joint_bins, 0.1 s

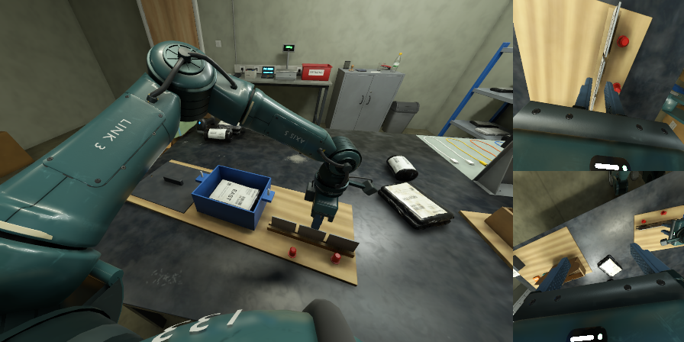R joints -1 131 31 86 -46 115 -161, 327 -384 479, 0 0 -100, 0 100 0, 110. L joints 113 2 -121 88 -64 63 -18, 435 -33 110, 1 1 -100, -100 4 -1, 23. Torso joints 342. Base. Head 19 38. Camera 111 28 503, 75 26 -61, 32 -95 0

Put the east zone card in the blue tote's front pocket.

128 128 128 128 128 128 128 255 126 128 126 129 126 125 129 54 128 128 128 128 128 128
